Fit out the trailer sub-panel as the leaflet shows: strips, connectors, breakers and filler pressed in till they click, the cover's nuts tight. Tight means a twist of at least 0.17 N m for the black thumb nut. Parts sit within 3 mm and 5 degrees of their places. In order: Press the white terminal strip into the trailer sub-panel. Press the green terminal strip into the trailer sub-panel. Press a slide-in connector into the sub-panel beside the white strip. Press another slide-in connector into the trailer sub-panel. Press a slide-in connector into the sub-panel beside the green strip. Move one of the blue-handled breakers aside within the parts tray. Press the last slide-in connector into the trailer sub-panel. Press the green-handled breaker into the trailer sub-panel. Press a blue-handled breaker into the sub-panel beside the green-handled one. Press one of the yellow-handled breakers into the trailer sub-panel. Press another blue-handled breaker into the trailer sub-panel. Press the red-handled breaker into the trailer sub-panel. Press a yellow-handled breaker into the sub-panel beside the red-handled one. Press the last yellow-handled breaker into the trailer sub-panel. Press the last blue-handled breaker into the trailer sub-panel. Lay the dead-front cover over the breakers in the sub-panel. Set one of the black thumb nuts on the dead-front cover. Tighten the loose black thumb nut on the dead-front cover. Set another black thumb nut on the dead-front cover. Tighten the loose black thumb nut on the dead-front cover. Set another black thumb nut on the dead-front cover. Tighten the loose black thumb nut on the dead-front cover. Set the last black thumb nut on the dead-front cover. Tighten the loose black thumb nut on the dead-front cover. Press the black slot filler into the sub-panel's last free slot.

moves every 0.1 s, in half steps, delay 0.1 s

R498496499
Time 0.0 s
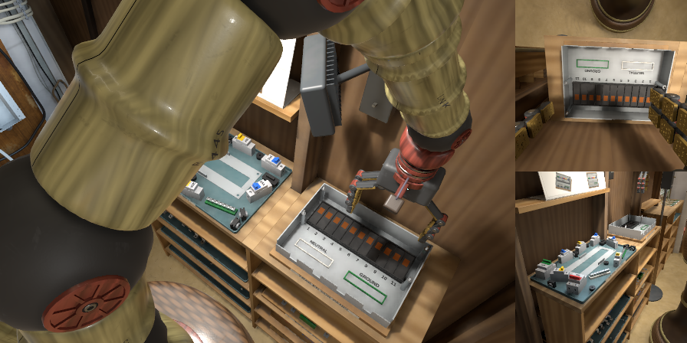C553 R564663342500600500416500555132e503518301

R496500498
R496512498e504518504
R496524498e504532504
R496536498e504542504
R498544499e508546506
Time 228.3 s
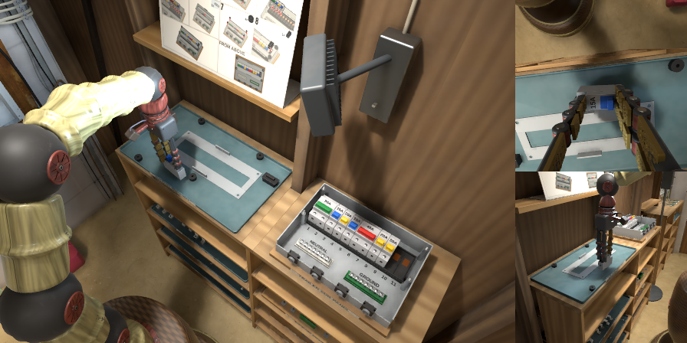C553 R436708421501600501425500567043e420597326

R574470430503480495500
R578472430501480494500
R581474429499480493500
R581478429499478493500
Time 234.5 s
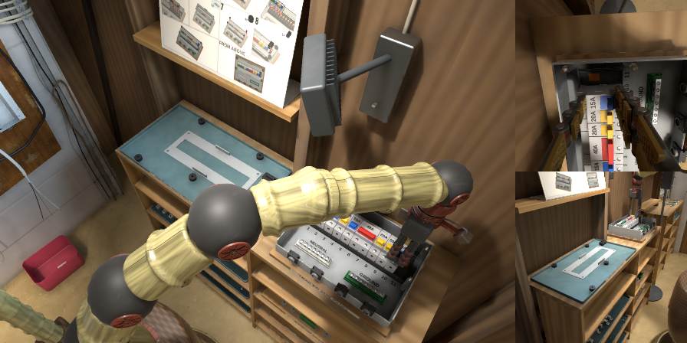C553 R586707348500600500439500421043e487619317

R498518499502500501500
R498524499
R497530501
R496532500
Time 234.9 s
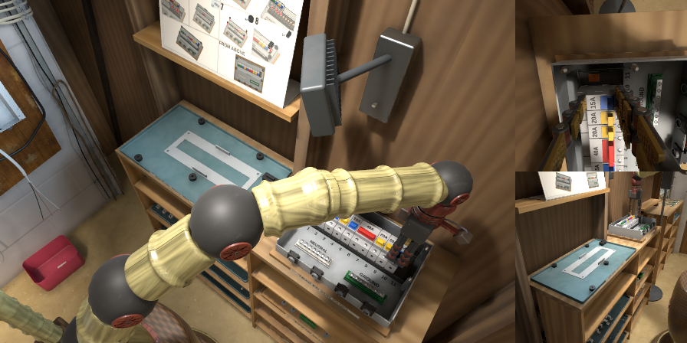C553 R586707348500600501439501421043e488620317

hold
R496522500
R496510500
R496500500
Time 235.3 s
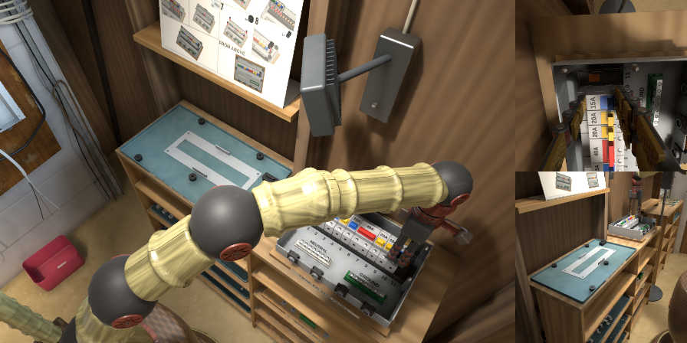C553 R586707348500600501439501421043e487620317

R496490500
R496486500
hold
hold
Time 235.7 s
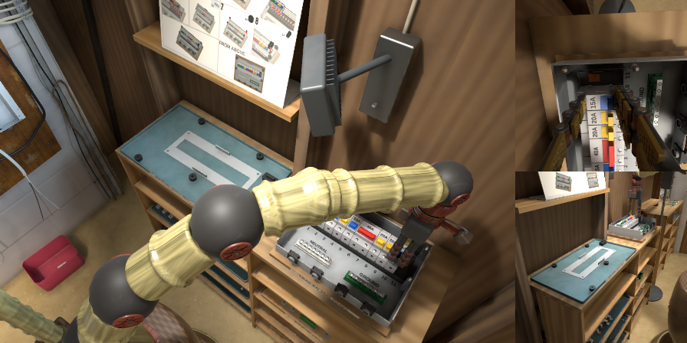C553 R586707348500600501439500421043e487619317

R496486500499500502510
hold
hold
hold
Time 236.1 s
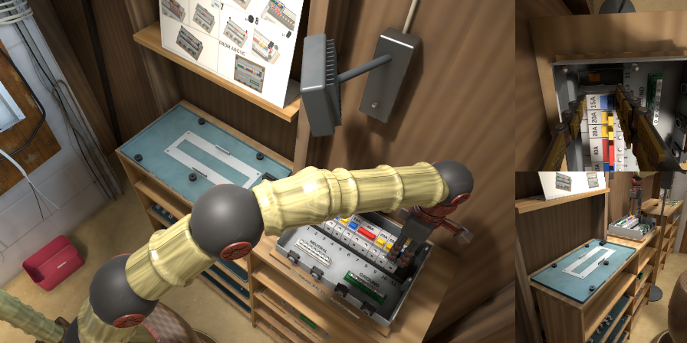C553 R586705348500600501439501421050e486618317

hold
hold
R498494499
R496476498
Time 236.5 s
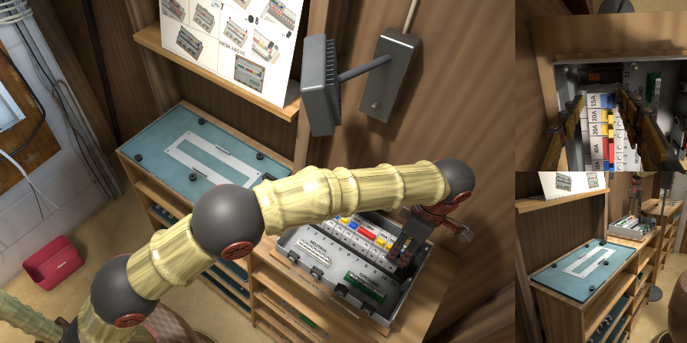C553 R586706348499600500439500421053e487619317

R488466501501500498500
R475466505504500497500
R464472509506500501500
R467480508506500501500
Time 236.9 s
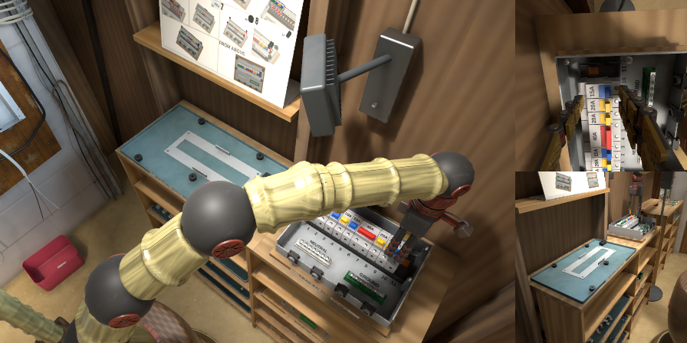C553 R583700349500600502439502421053e484616316

R478488504
hold
hold
R498496499
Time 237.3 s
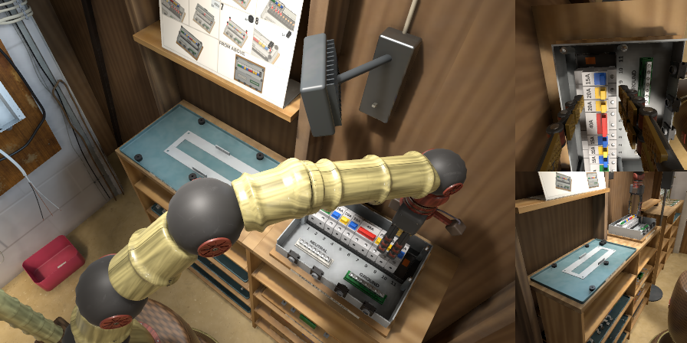C553 R579699350500600504439503421053e480613315

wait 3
R496496498
hold
hold
R480496503503500499540
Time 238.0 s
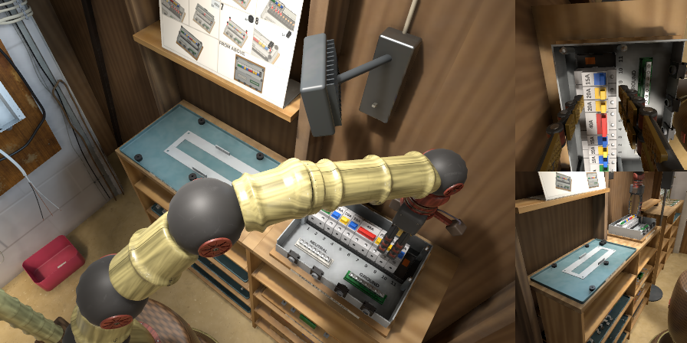C553 R579698350499600504439503421053e480613315

R463494511506500501540
R443492516509500500540
R428494522512500499540
R414498528513498500540
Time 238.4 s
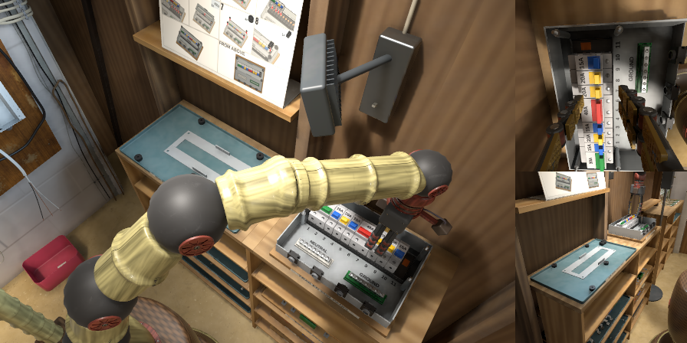C553 R569698353500599510439508422053e471607313

R404498534515498501540
R399502541515500501540
R398502542515500501540
R399504545513500502540
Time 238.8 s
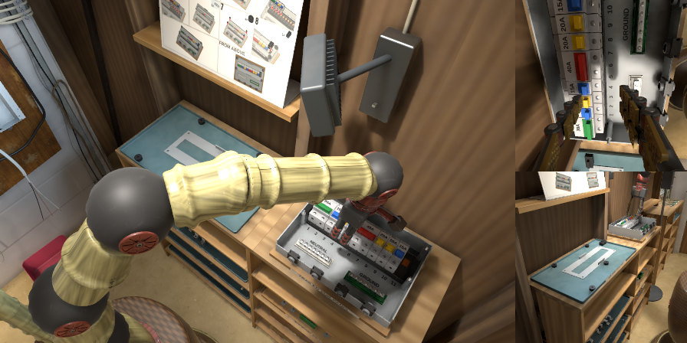C553 R548699362500598521439517423064e454600310

R401504549512500504540
R404504552510498503540
R405504555508498502540
R407502560505498503533
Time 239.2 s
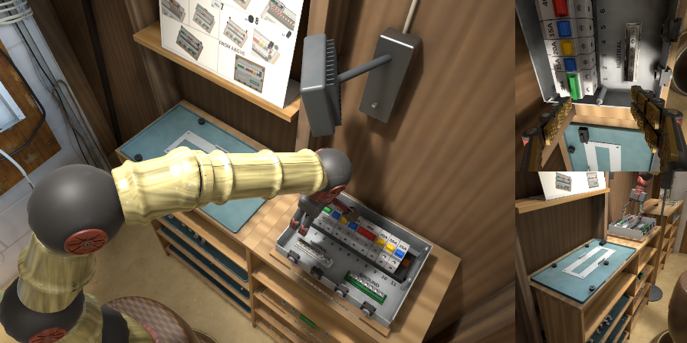C553 R530701372500596527439522424094e444597308

R408504561
R411504565500498504500
R415504567497500505500
R417504570497498505500
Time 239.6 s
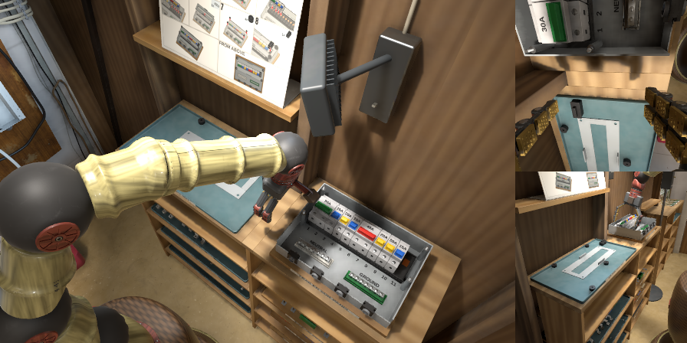C553 R508702388498596527439520424122e433595309

R418504573497498505500
R420502574495498506500
R422502575493498505500
R424504576493498505500
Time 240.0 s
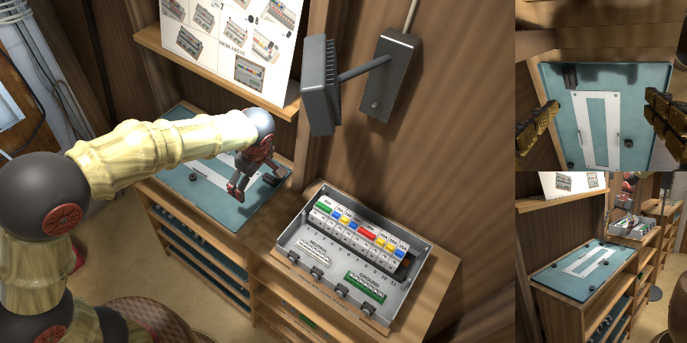C553 R491704404494597523439515422122e432596314

R424506576493498505500
R425506577493498505500
R428508576492498507500
R435508570492498507500
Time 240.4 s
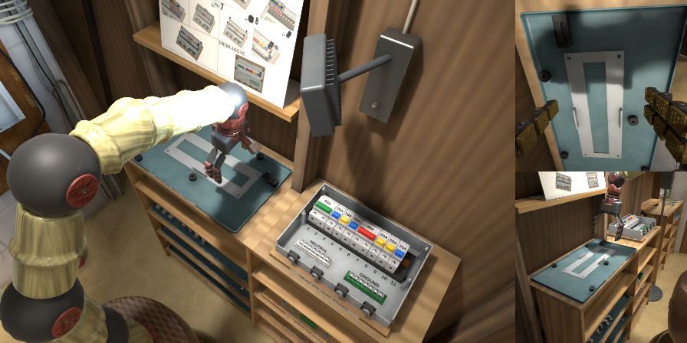C553 R476706418492598517439508421122e432597322

R444508561493498505500
R455510549496498504500
R465512538496498503500
R478514527498500504500
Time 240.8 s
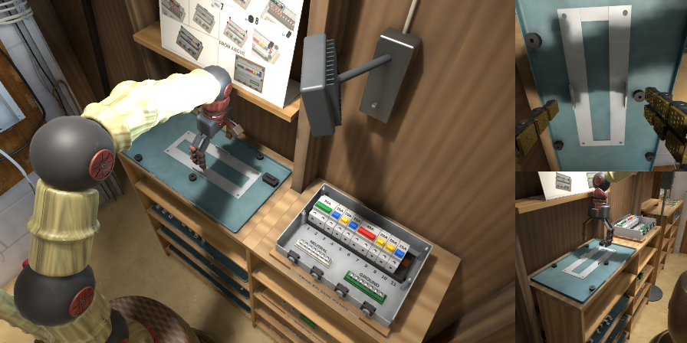C553 R464709432488599510440501420122e433601335

R486514515
R494508504
hold
R501496498
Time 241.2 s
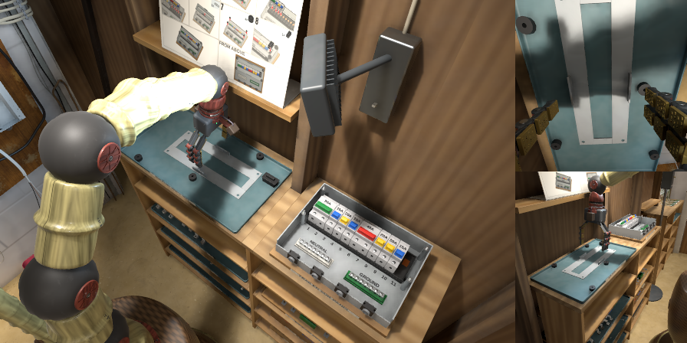C553 R462711435487599510440500420122e433603338

hold
hold
hold
R502496496
R504496496
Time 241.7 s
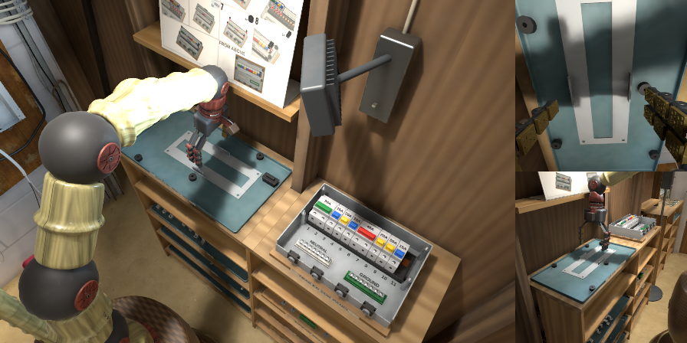C553 R462711435487599510440500420122e433603338

hold
hold
hold
R498510499
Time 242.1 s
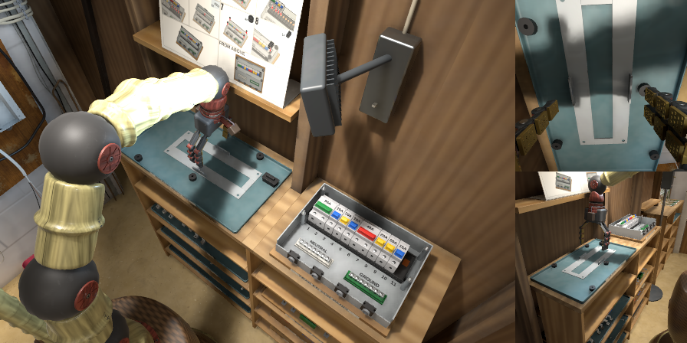C553 R463711434487599510440500420122e434603338

R496526500
R495538502498500499500
R494542504
R494542504
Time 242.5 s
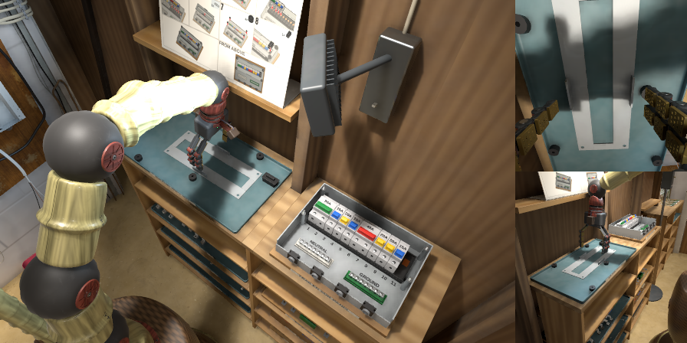C553 R462717435487599509440500420122e434604340

R496538500
R498526499
R498516499
hold
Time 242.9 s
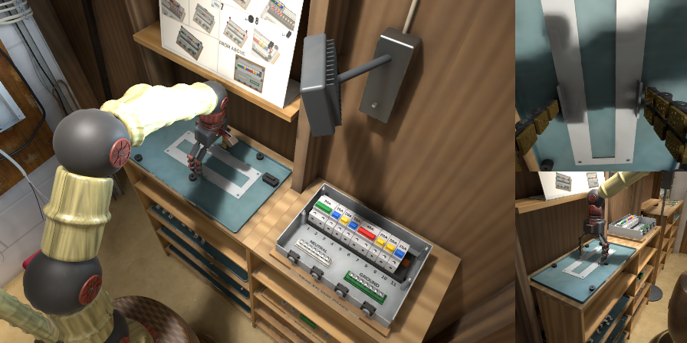C553 R461726436487599509440500420122e435607344

R499500497
hold
hold
R501498498500500500483
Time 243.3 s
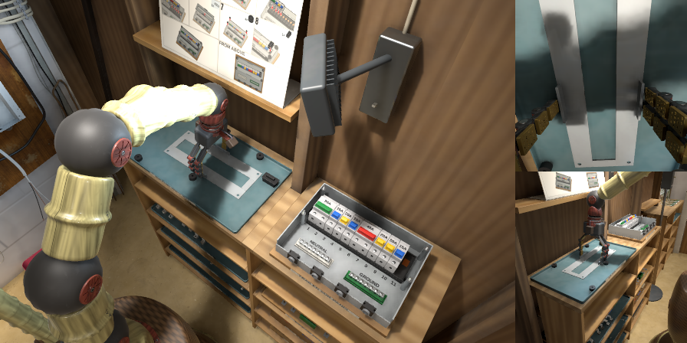C553 R461726436487599509440500420122e435607344

hold
hold
hold
hold
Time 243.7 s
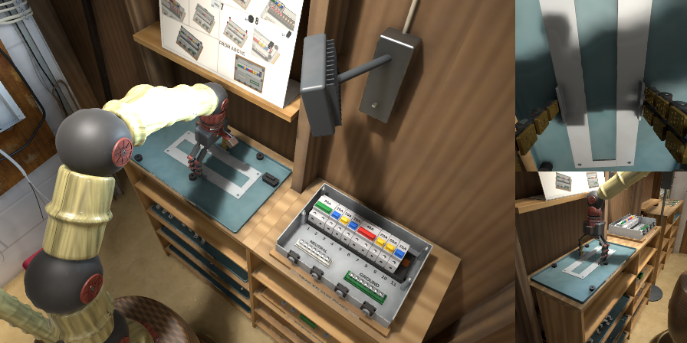C553 R461727436487599509440499420122e435607344

hold
hold
hold
hold
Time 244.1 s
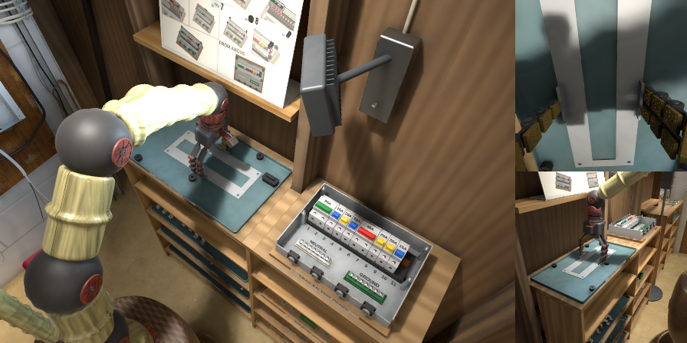C553 R461726436487599509440499420116e435607344

hold
R500492496
R501478494
R510462485504500497500
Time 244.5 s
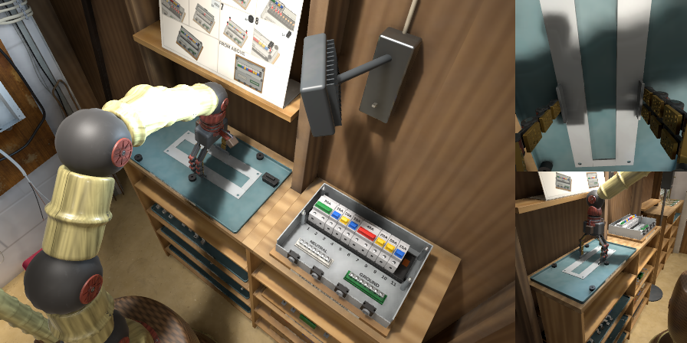C553 R461726436487599509440499420116e435607344

R520450470504500496500
R532448451503502495500
R542450438504504493500
R553454430505504491500
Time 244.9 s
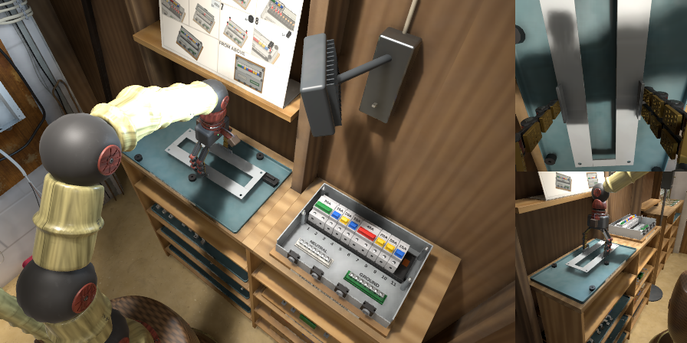C553 R465718430490599511440503420116e433602336

R558458424505504491500
R563462420504506493500
R567466420504506493500
R571470422504506493500
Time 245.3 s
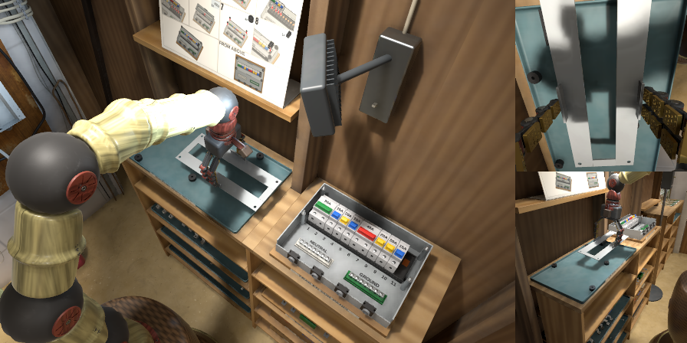C553 R477710414496599516437510423116e431597321

R573474423504504493500
R575478423504504496500
R578482425504504496500
R582486427504502497500
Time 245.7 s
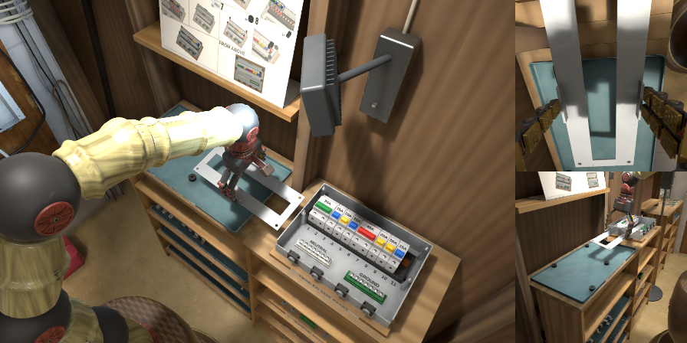C553 R494704396500598521435516426116e429595309

R583488430504500497500
R583490432504500497500
R586492436503500499500
R590492442502498501500
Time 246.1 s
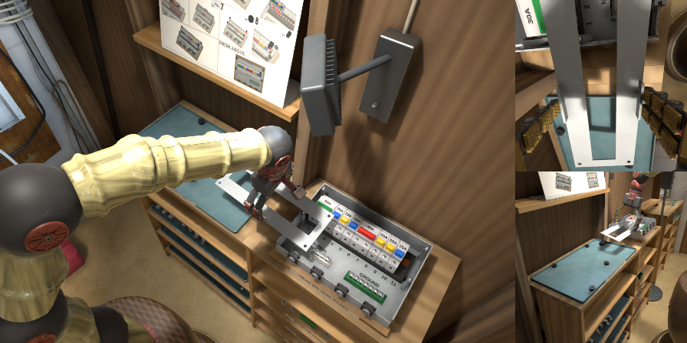C553 R510703383501597524435519426116e432595307

R594494447499496502500
R598492453496496503500
R599490458494496504500
R600488466491496504500
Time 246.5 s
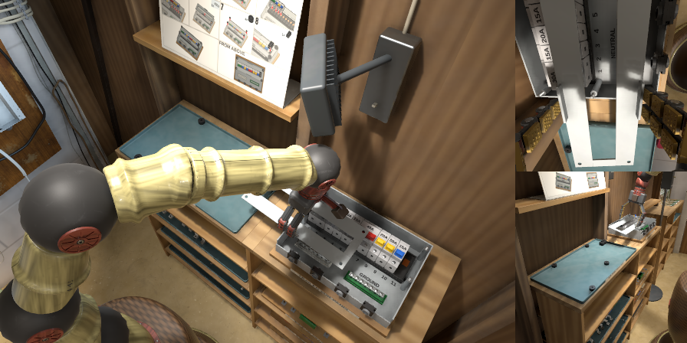C553 R530702371498597524437518424116e444597309

R599488474491496504500
R593488480490498506500
R583492486490498506500
R572496491491500504500
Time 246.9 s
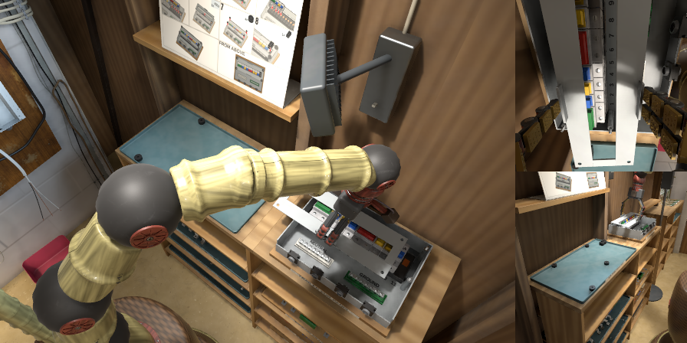C553 R554700364491598516439507421116e467606315

R558500496491500504500
R542502497494500504500
R525508499
R512506499498500499500
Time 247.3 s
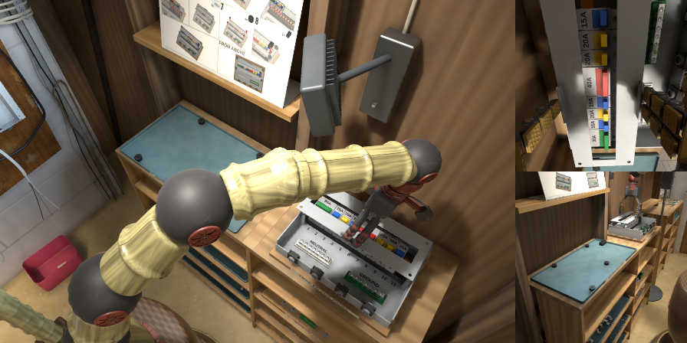C553 R566701363487599511439500421116e478613319

R501500498
hold
hold
hold
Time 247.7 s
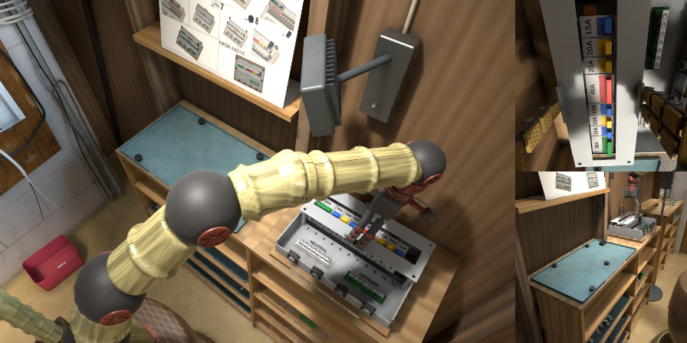C553 R567702363487599510439500421116e478613319

hold
R495496502
R495494502
hold
hold
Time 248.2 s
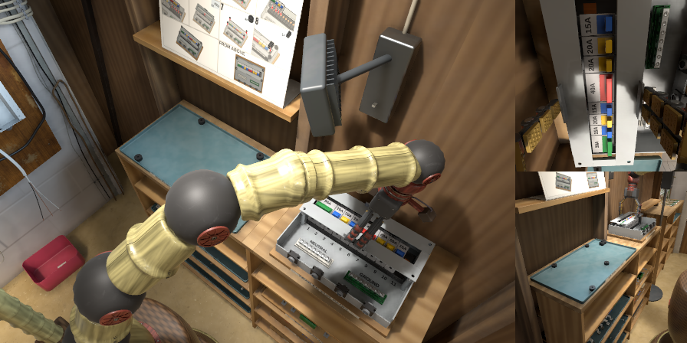C553 R566702363487599510439500421116e478613319

hold
R496500498
R496506500
R496506500500502500500
R498504499
